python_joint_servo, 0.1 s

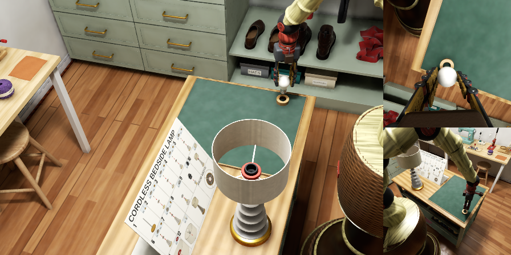R joints 43 18 39 92 1 31 -151, 423 -363 129, 0 1 -100, 96 29 0, 45. Torso joints 307. Base. Camera 385 994 1383, 21 -63 -75, -97 -21 -9
arm.servo_j([0.751, 0.308, 0.682, 1.601, 0.013, 0.548, -2.628])
arm.gripper.move(0.045)
torso.move(0.307)
base.move(0.000, 0.000, 0.000)

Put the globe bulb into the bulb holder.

arm.servo_j([0.736, 0.204, 0.634, 1.649, 0.011, 0.653, -2.715])
arm.gripper.move(0.043)
